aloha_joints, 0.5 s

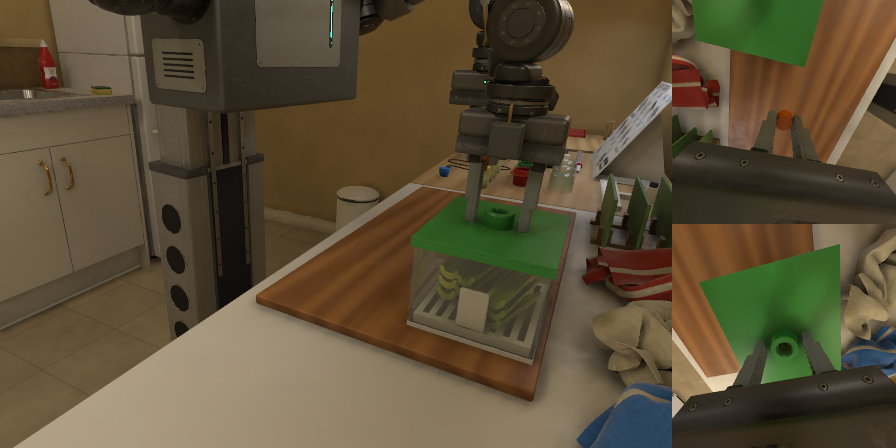R joints 106 10 -113 100 -67 12 83, 504 -87 142, 0 0 -100, 100 10 0, 50. L joints 112 9 -109 116 -67 12 111, 431 68 180, 0 0 -100, -100 -9 0, 21. Torso joints 730. Base. Camera 631 -616 318, -53 77 -35, 82 57 3
[1.953, 0.160, -1.905, 2.031, -1.165, 0.217, 1.938, 0.19, 1.850, 0.181, -1.978, 1.749, -1.174, 0.213, 1.457, 0.45, 0.730, 0.000, 0.000, 0.000]

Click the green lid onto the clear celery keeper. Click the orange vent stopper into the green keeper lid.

[1.989, 0.111, -1.874, 1.945, -1.185, 0.292, 1.914, 0.11, 1.947, 0.267, -1.933, 1.819, -1.229, 0.294, 1.440, 0.46, 0.730, 0.000, 0.000, 0.000]
